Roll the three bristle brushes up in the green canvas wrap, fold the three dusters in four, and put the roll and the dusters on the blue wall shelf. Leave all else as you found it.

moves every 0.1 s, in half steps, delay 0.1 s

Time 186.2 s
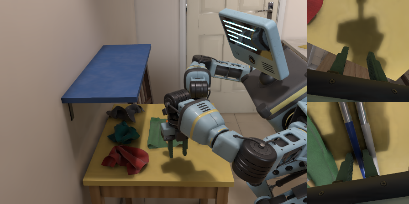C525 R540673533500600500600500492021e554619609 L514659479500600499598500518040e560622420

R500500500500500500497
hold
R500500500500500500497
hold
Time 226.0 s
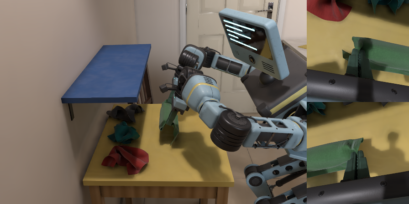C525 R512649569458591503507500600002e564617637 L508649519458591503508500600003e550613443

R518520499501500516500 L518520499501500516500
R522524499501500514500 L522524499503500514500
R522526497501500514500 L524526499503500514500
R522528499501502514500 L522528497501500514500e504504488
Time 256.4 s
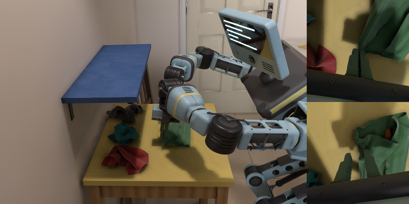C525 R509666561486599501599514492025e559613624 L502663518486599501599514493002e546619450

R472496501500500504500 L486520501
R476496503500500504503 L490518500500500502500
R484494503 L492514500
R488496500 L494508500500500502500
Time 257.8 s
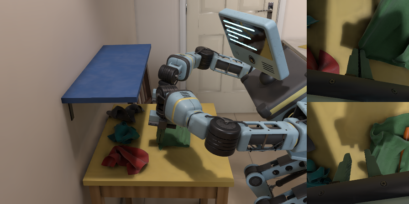C525 R501664562483599501599517497028e558613621 L498669518483599501598517493002e546621450

R510482506506468496500
R510484506506464496503
R510490502506464496500
R510494504504464496500
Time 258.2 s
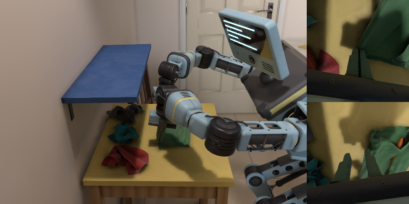C525 R504660562486599501596514524031e559612622 L498669518483599501598517493002e546621450

R512496504504462496500
R514498503504462496500
R514500501504462494500
R514500501504464494500
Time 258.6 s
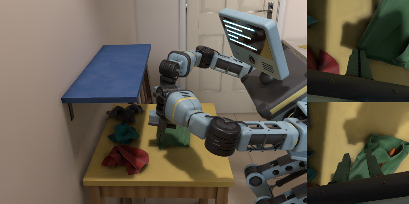C525 R506659563489599500586509550031e559613624 L498669518483599501598517493002e546621450

R514498503504464496500
R516498503504464496503
R516500501504464496500e502494502
R514500499504462496500
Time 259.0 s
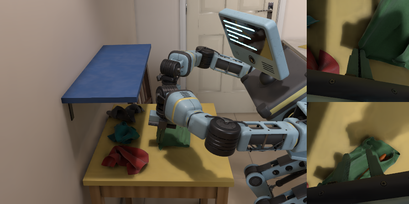C525 R510659563493600500569505572034e559613625 L498669518483599501598517493002e546621450

R514500499502462496500
R514502499502464494500
R514504499502464496500
R512506498500462496500
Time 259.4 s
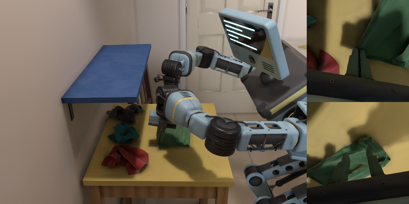C525 R513659563496600500547501588034e559613625 L498669518483599501598517493002e546621450

R514508499500462496500
R514510499502464496500
R512510500502468498500
R510508500500472498500
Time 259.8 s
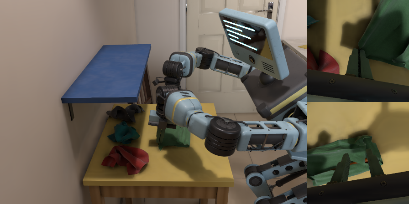C525 R515661563498600500524500597034e559615626 L498669518483599501598517493002e546621450

R506506500500480498500
R504504500500486498500
hold
hold
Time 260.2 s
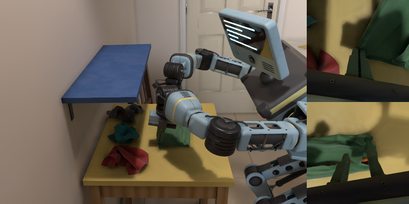C525 R517662563500600500508500600034e559616627 L498669518483599501598517493002e546621450

hold
R502506502
R502514506500500500497
R502524508
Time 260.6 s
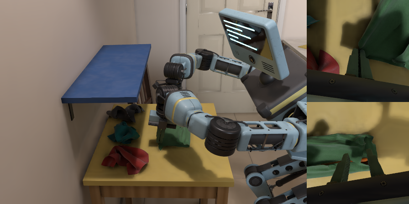C525 R517664564500600500507500600031e559617628 L498669518483599501598517493002e546621450

R504530508
R504532506
R504530502
R504524500
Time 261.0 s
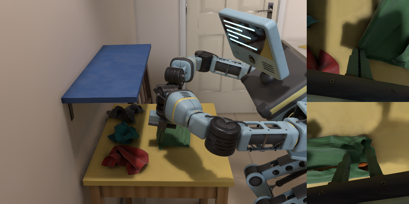C525 R518670565500600500507500600031e559621630 L498669518483599501598517493002e546621450

R502516500
R500508500
hold
hold
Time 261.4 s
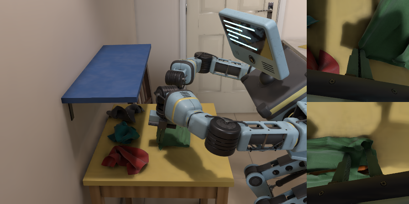C525 R518672565500600500507500600031e559622630 L498669518483599501598517493002e546621450

R500500500
R500504500
R500506500
R500506500
R500506500
R500506500
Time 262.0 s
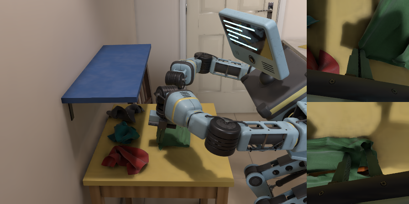C525 R518673565500600500507500600031e559622630 L498669518483599501598517493002e546621450

R500506500502500500495
R500506498
R500506496500500500495
R500504496
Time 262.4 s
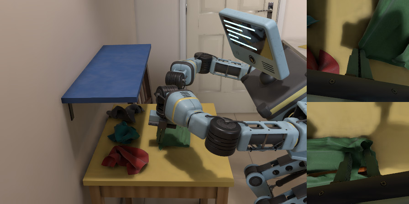C525 R518674565500600500507500600026e559622629 L498669518483598501598517493002e546621450

R500504496500500500496
R500504494
R500504494500500500495
R500504494
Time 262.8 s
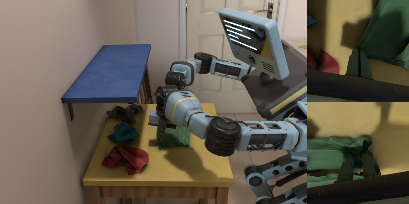C525 R518674564500600500507500600018e559622629 L498669518483599501598517493002e546621450

R500504496500500498496
R500504494
R500504494500500500497
R500504494
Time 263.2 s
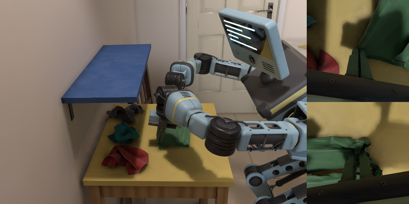C525 R518674563500600500507500600008e558622628 L498669518483599501598517493002e546621450

R500504496500500500497
R500504494
R500504494
R500504496500500500504
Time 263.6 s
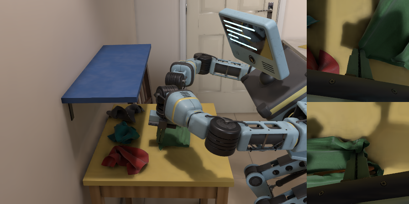C525 R518674561500600500508500600002e558622627 L498669518483599501598517493002e546621450

hold
hold
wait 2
R500498500 L500498500
R498490500 L502494500
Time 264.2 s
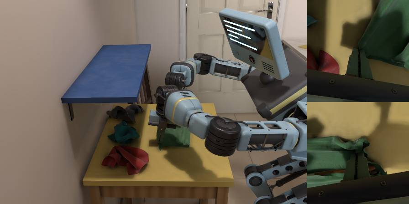C525 R518673561500600500508500600002e558622627 L498668518483599501598517493002e546621450

R496480500 L504490500
R494474500 L504486500
R492472504502498500500 L506484500
R490472506 L508482500
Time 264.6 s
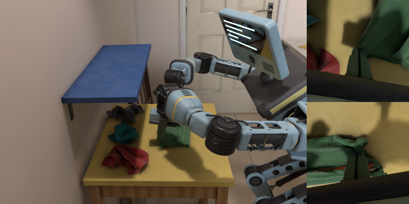C525 R517669562500600500507500600002e558620626 L499666518483598501598517493002e546620450

R488472506500500500500 L512482500
R488474508 L512480500
R492480508 L508484500
R494486506 L506488500
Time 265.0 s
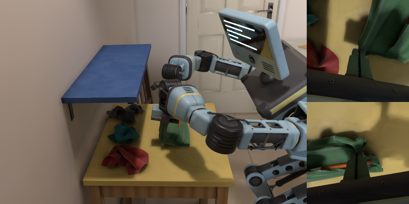C525 R515663563500600500507500600002e558618625 L501662518483598501598517493002e547618449

hold
R498498502 L502498500
hold
hold
